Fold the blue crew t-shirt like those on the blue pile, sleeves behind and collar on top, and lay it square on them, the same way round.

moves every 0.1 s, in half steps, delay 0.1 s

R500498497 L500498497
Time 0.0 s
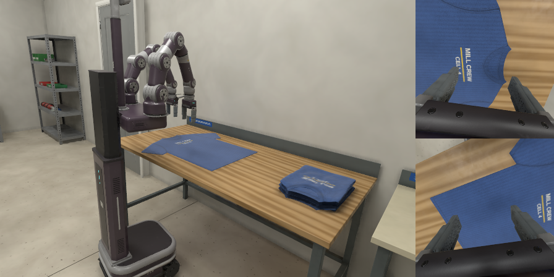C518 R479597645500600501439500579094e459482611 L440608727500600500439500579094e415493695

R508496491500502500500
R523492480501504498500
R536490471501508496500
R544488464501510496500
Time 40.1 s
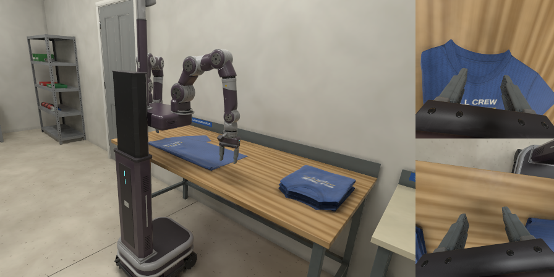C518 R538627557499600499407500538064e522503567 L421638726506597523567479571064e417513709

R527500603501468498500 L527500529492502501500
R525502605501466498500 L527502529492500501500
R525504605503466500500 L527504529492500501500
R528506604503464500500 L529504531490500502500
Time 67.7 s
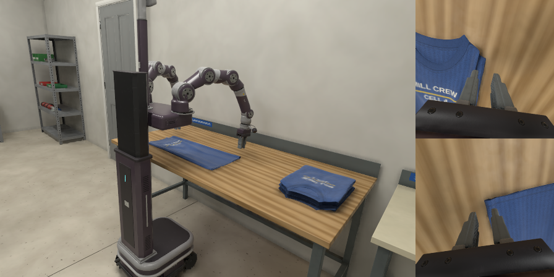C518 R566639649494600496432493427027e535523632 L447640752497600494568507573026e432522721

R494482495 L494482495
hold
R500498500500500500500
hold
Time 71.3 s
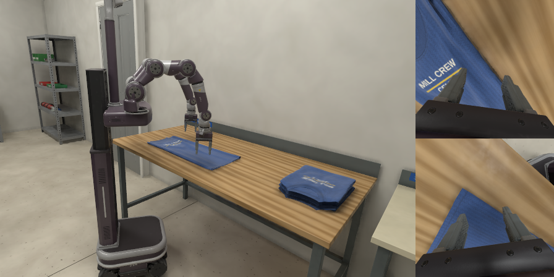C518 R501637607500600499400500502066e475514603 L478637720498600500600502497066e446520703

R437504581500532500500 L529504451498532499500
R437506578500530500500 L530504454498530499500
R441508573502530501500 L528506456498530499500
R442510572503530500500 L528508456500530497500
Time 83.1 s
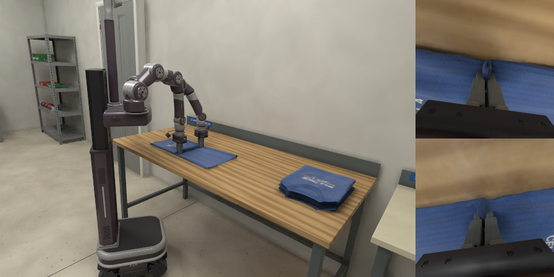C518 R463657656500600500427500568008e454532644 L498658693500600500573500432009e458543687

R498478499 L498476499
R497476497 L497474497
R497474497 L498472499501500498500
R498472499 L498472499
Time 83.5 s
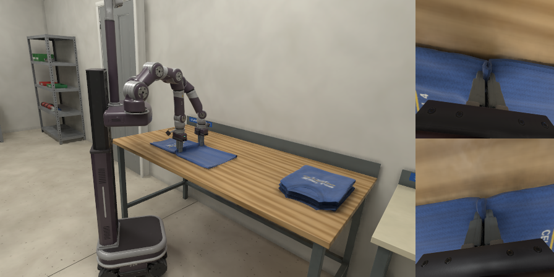C518 R463653656500600500427500568008e453527643 L498654693500600500573500432009e457538687

R500470500 L498468499
R498468499 L498466499498500499500
R498466499 L498464499500500497500
R498462499 L498462499
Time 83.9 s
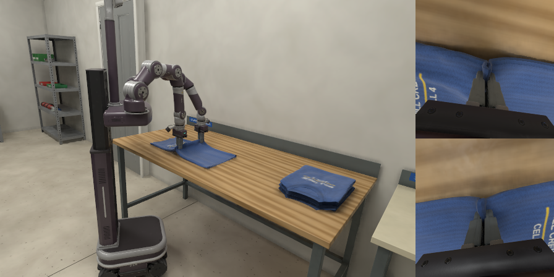C518 R463647656500600501427500568008e452521641 L498647693502600500573498432009e456532687

R498460499 L498460499501500498500
R498460499 L498460499
R498460499 L498458499500500497500
R498458499 L498456499
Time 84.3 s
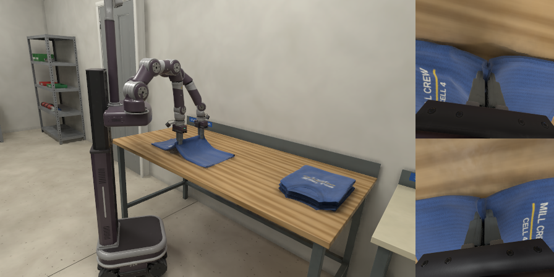C518 R463638656500600501427500568008e450514639 L498639693503600500573498432009e454525687

R498456499501500498500 L497454500501500498500
R498454499 L498454499501500498500
R498452499 L498454499501500496500
R500452500 L498452499
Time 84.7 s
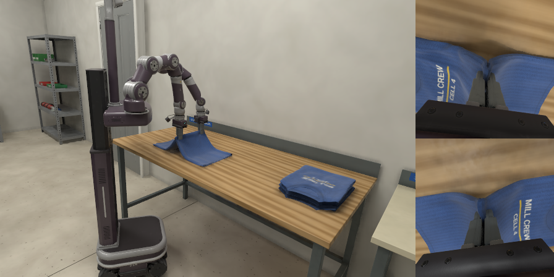C518 R463629656501600501427500568008e447506635 L498630693505600501573497432009e450517686

R498452499500500500500 L498450499501500496500
R498452499501500498500 L498450499
R498450499 L498450499501500496500
R498450499501500498500 L500448500501500496500
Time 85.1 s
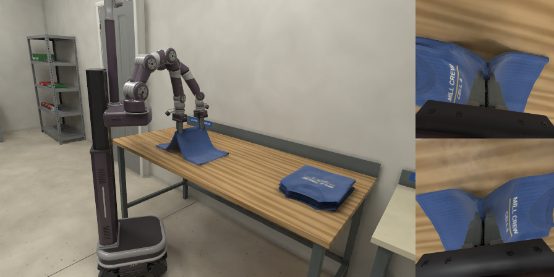C518 R463619656502600502427500568008e444498631 L498620693508600501573495432009e446509686

R498450499 L498450499501500496500
R498450499 L498450499500500494500
R497450500501500498500 L498450499500500494500
R497450500 L498448499501500496500
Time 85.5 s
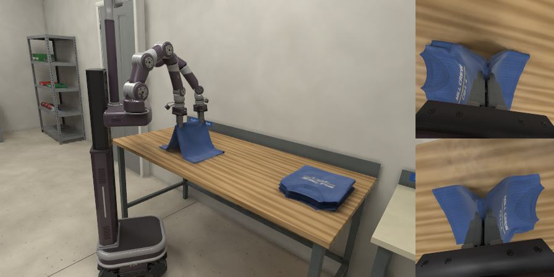C518 R463609656502600503427500568008e440490625 L498609693513599502573492432009e441502685

R498450499501500498500 L498450499501500496500
R498450499501500498500 L498450499501500493500
R498452499501500498500 L498450499
R498452499501500498500 L498450499501500496500
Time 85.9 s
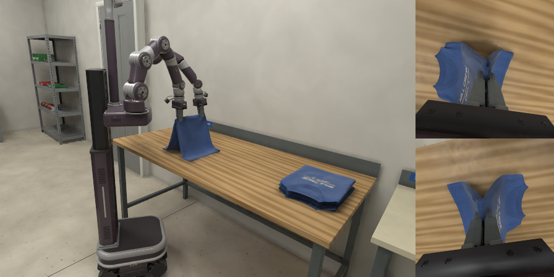C518 R463599656504600504427500568008e436484620 L498599693517599502573489432009e436495684

R500452500503500500500 L498452499501500493500
R500452500503500500500 L498452499501500493500
R498456499501500498500 L498454499501500493500
R497456497501500498500 L498456499
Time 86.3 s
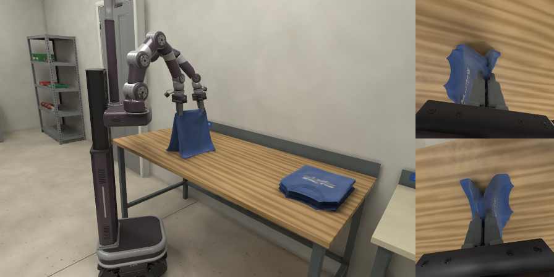C518 R463589656504600506427499568008e432480614 L498589693521598503572486432009e430490684

R498456499503500497500 L498458499501500496500
R498458499 L498458499501500493500
R498460499501500498500 L498458499501500493500
R497462500501500498500 L498462499501500493500
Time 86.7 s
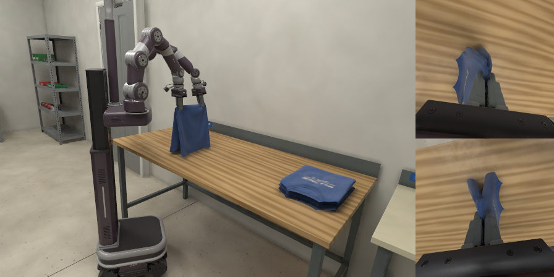C518 R463580656506600508426499568008e428476610 L498581693526597504571483432009e425486683

R499464502 L498462499
R498466499501500498500 L498466499501500496500
R498468499504500498500 L498468499501500496500
R498470499 L498470499501502496500
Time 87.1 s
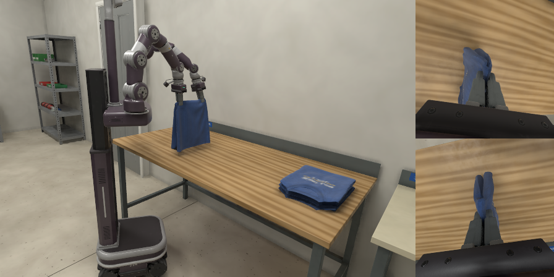C518 R463573656507599509426499568008e426474606 L498574694529596504571481432009e421483682

R498472499 L498470499500502494500
R498474499501500498500 L497474500500500494500
R498478499 L497478500501498496500
R496482499 L498480499501500496500
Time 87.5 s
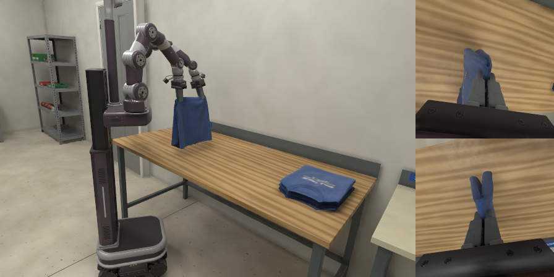C518 R463568656508599511427498568008e424473603 L498568694532594504570479432009e418481682

R498484499 L500484497
R498490499 L498490499
hold
hold
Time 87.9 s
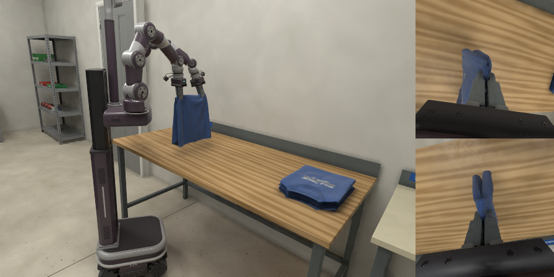C518 R463565656508599511427498568008e423473603 L498566694534594504569478431009e417480682

R498498499501500498500
hold
L497496497
hold
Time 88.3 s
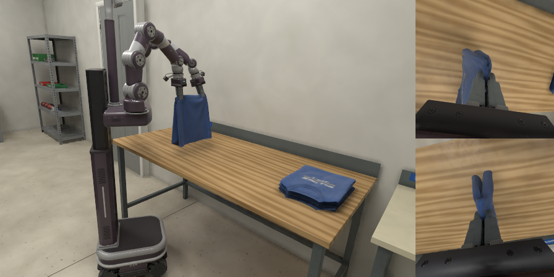C518 R463565656508599511426499568008e423472602 L498566694534594504569478431009e417480682

L497498497
hold
hold
hold
hold
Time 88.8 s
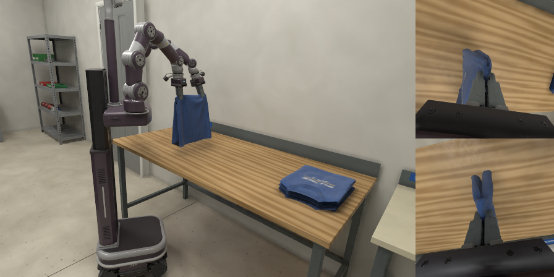C518 R463565656508599511426499568008e423472602 L498566693534594504569478431009e417480682

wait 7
R497498497 L497496497
R497496495 L495496496500498500500
R498496490500498500500 L494496492498496499500
R499496486498494499500 L492496491498496499500
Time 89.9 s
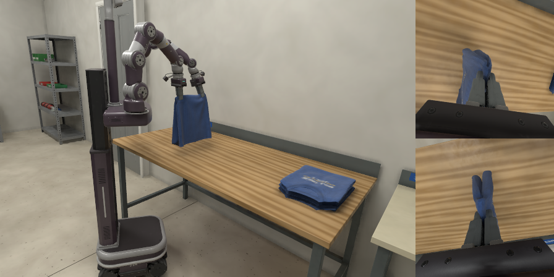C518 R463565656508599511426499568008e423472602 L498566693534594505570478432009e416480682

R499494480500494497500 L491494489498494499500
R500494476500492497500 L491494486497494500500
R500494473500492497500 L489492482494492500500
R501492469500490497500 L487492481494492500500
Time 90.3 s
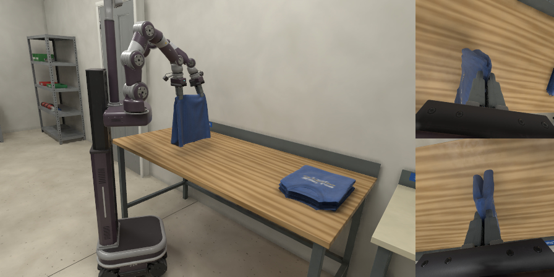C518 R464564652509599511423500564008e421472598 L496565691534594504573477435009e415479681

R501490466498488499500e490488481 L484492478494490500500e493498496
R502490464497488497500e489488482 L483492477494488500500e485498492
R502492462498488496500 L483488474494488500500
R501492459498486496500 L481490473493488499500
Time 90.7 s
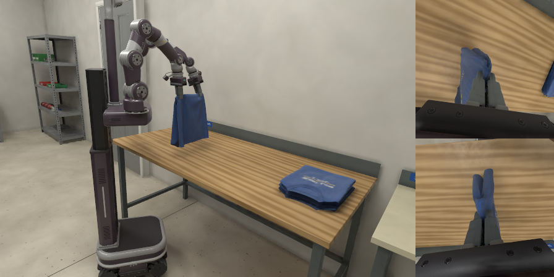C518 R464563645510599511418502557008e418470594 L493564686533594503578474442009e412478679

R504488456497484495500 L481488470492486501500
R505488454497484495500 L479490469492484501500
R504490453497484495500 L479488469492484501500
R504488453497484495500 L478488467492484501500
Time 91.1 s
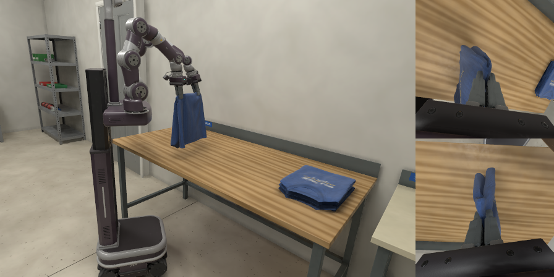C518 R466561636512599512412505548008e414469589 L490562680533594501583472452009e408477678

R505488451494484495500 L478488465490484502500
R507488450494482495500 L476488463490484502500
R507488450494482495500 L475488462490484502500
R508488451494482495500 L475488462490482502500
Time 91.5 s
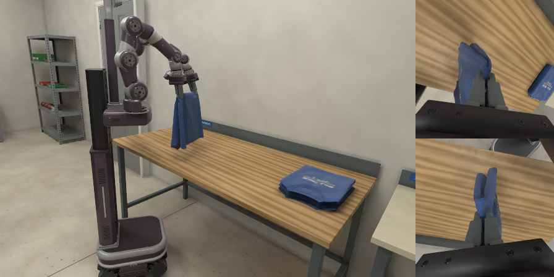C518 R467559625514598511407510536008e408469585 L485560673532595499588470464009e403476676

R508488451494482495500e488502495 L475488462490482502500e487478494
R509486450492482493500 L475488459489482504500
R509486450492482493500 L475488459489482504500
R508488451492480493500 L475488459489482504500
